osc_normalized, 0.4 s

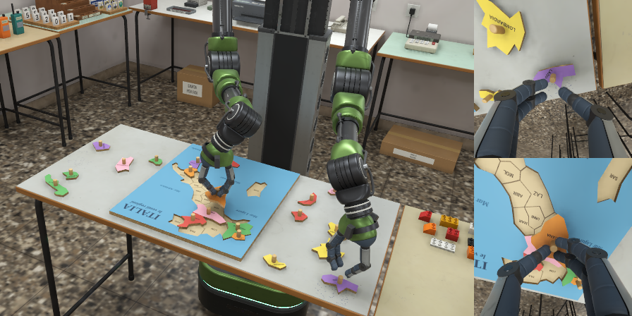R 507 -44 73, -5 4 -100, -37 93 5, 4, tips 0 -11 145, 12 12 147, -12 7 146. L 675 342 62, 7 -10 -99, 49 87 -5, 16, tips 0 17 146, 12 -16 147, -12 -16 147. Base. Camera 1589 337 828, -83 -25 -49, -33 94 6

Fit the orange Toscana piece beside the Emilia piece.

[-0.006, -0.014, -0.164, -0.021, -0.038, -0.015, 0.98, 0.000, 0.000, 0.000, 0.000, 0.000, 0.000, 0.000, 0.000, 0.000, -0.001, -0.013, -0.101, 0.000, 0.000, 0.000, 0.74, 0.000, 0.000, 0.000, 0.000, 0.000, 0.000, 0.000, 0.000, 0.000, 0.000, 0.000, 0.000]
